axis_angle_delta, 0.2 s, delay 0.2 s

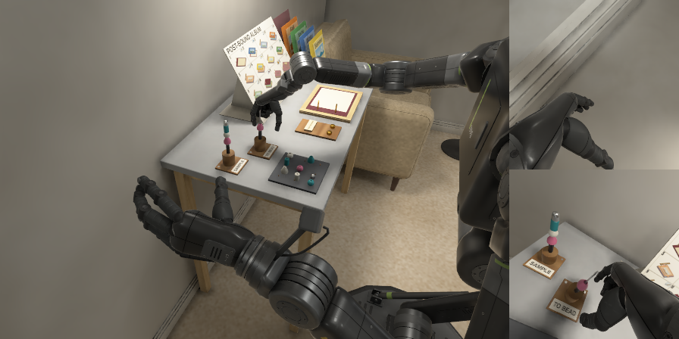R 594 -205 85, -4 12 -99, 100 -3 -4, 44, tips 15 8 124, 15 90 125, 6 43 74, -10 40 67, -22 39 59. L 475 362 336, 76 -65 5, -60 -73 -32, 96, tips 15 12 123, 21 -106 124, 4 -106 125, -13 -107 122, -28 -104 102. Base. Camera 221 640 662, 34 -69 -64, -90 -43 -2

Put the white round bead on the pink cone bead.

right position: -4.3 0.4 -0.3; rotation: 0.86 -0.24 -0.45 16.9; gripper: 1.9; thumb: 0.0 1.7 0.0; index: 0.0 -1.8 0.0; middle: 0.0 0.0 0.0; little: 0.0 0.0 -0.1
left position: -0.1 0.0 0.0
base: 0.0 0.0 0.0
